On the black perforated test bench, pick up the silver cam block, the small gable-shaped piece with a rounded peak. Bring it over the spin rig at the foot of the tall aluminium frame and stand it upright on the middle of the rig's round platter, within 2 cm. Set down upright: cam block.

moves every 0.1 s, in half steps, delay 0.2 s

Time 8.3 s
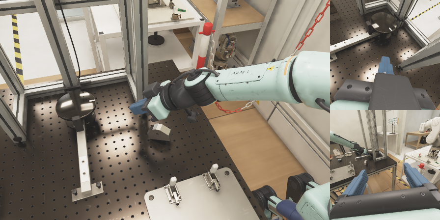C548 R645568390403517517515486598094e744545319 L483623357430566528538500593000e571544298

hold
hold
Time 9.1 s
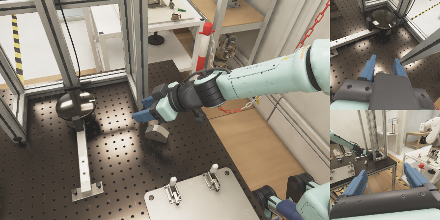C548 R645568390403517517515486598094e744545319 L490624356430566528537500593058e577541303

L587516472500490500500
L570516470500492500500
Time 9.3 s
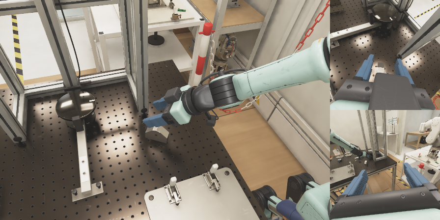C548 R645568390403517517515486598094e744545319 L498626355429566525534500594058e585538309

L547516475502494501500
L528518480
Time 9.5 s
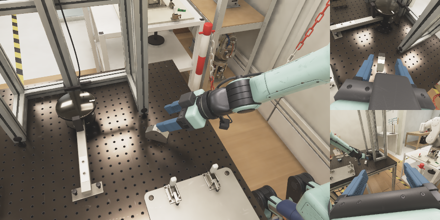C548 R645568390403517517515486598094e744545319 L506627352428566523531500595058e591536310

L512512490500498500500
hold
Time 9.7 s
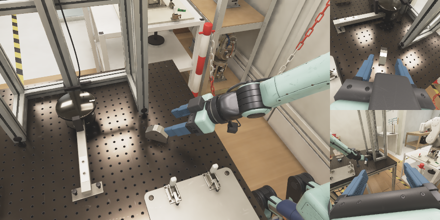C548 R645568390403517517515486598094e744545319 L510629350428565523530500596058e594535310

hold
L500500500
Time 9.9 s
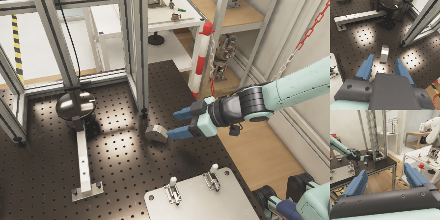C548 R645568390403517517515486598094e744545319 L511630349428565522529500596058e594535309

hold
L498502499
L488510504
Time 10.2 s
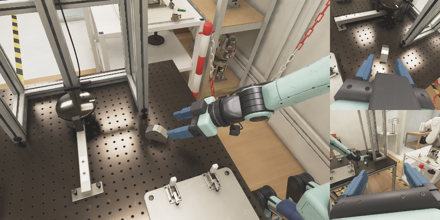C548 R645568390403517517515486598094e744545319 L511630349428565522529500596058e594535309

L476522508
L462536512
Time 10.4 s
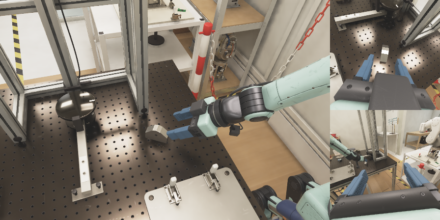C548 R645568390403517517515486598094e744545319 L511630349428565522529500596058e594535309

L455542513501502498500
L455542513
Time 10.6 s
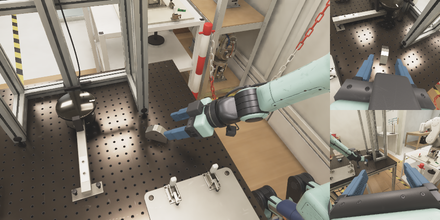C548 R645568390403517517515486598094e744545319 L509632350428566522529500596058e590536308

L462536512
L473526511
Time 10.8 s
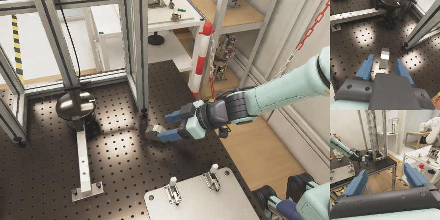C548 R645568390403517517515486598094e744545319 L504636351428566522530500596058e582539306

L480516508
L490508505
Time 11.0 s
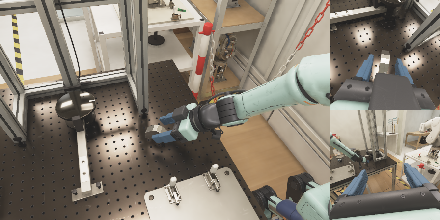C548 R645568390403517517515486598094e744545319 L501640352428566523530500595058e575542303

L496504501
hold
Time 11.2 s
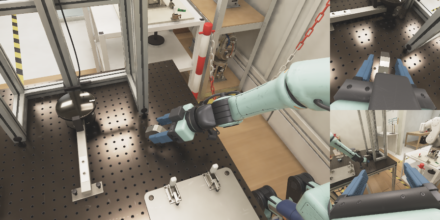C548 R645568390403517517515486598094e744545319 L499641353428566523530500595058e571544302

hold
hold
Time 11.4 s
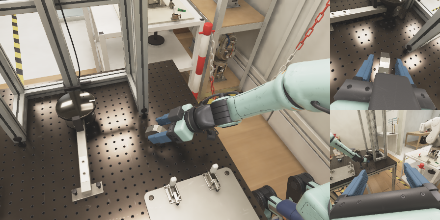C548 R645568390403517517515486598094e744545319 L499641353428566523530500595058e570545302

L500500500500500500460
L500500500500500500460
L500500500500500500460
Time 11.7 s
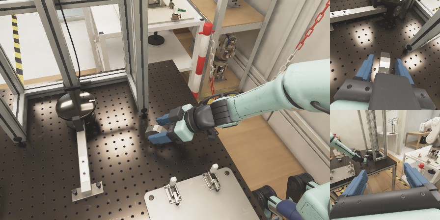C548 R645568390403517517515486598094e744545319 L499642353428566523530500595058e570545302

L500500500500500500490
L500496500500500500490
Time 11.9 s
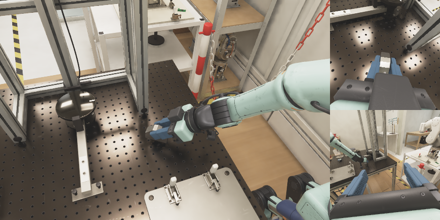C548 R645568390403517517515486598094e744545319 L499642353428566523530500595027e570545302

L497482503500500500490
L489468502500500500490
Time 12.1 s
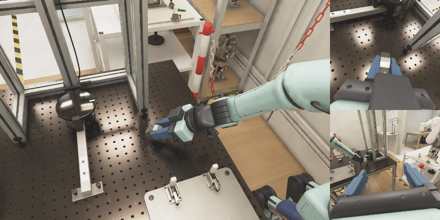C548 R645568390403517517515486598094e744545319 L499642353428566523530500595027e570545302

L469450510499500502490
L448440513499500502490
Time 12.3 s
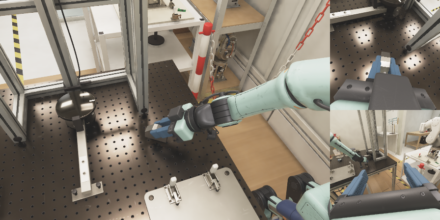C548 R645568390403517517515486598094e744545319 L498640353428566523530499595024e571544302

L422438523500502500500
L402440528500504500500
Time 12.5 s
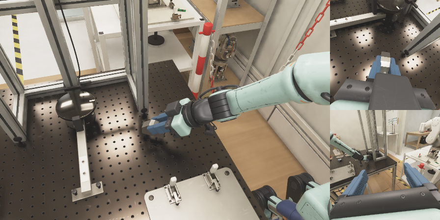C548 R645568390403517517515486598094e744545319 L495635354428566523530500595023e574543303

L390446533500506500500
L386450533499508502500e431552484
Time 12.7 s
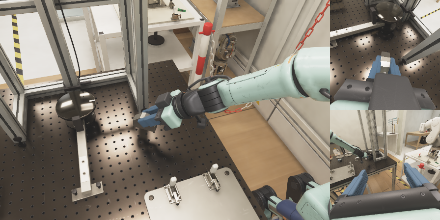C548 R645568390403517517515486598094e744545319 L488629356428566523530500595023e573543303

L382458532499508502500
L381466534501508503500
